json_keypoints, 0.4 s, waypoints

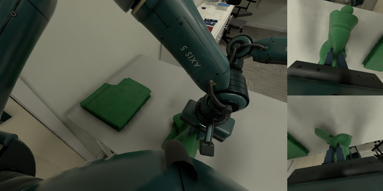R 427 -154 966, -35 15 -93, -40 -92 0, 9. L 312 -104 962, 9 -4 -99, 40 92 0, 14. Base. Head 12 48. Camera 106 16 1336, 65 14 -74, 21 -98 0
{"right": {"points": [468.6, -172.3, 1077.2, 432.9, -140.4, 966.1, 421.2, -167.3, 966.1]}, "left": {"points": [300.7, -99.4, 1081.6, 318.8, -88.6, 962.3, 305.3, -119.4, 962.2]}, "base": [0.0, 0.0, 0.000], "head": [0.209, 0.839]}

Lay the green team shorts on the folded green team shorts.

{"right": {"points": [469.6, -174.1, 1086.1, 433.6, -143.0, 975.1, 422.9, -167.3, 975.0]}, "left": {"points": [300.7, -99.9, 1090.5, 317.0, -91.0, 971.1, 305.8, -116.6, 970.9]}, "base": [0.0, 0.1, 0.000], "head": [0.210, 0.838]}
